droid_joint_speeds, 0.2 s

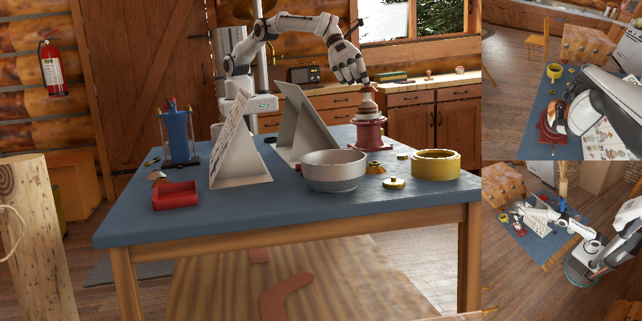R joints -22 59 40 -22 45 41, 903 367 952, 11 40 -91, 96 -28 -1, 12, tips 25 42 155, 25 88 156, 9 63 95, -14 60 84, -31 58 76. Torso joints 478. Base. Camera 2346 -231 1097, -97 8 -23, 11 99 -11

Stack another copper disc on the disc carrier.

[0.00, 0.07, 0.13, 0.02, -0.23, 0.12, 1.00, 0.000, 0.000, 0.000, 0.000, 0.000, 0.000, 0.000, 0.000, -0.006, 0.001, 0.000, -0.005, 0.000, 0.000, 0.000, 0.000, 0.000, 0.000, 0.00]
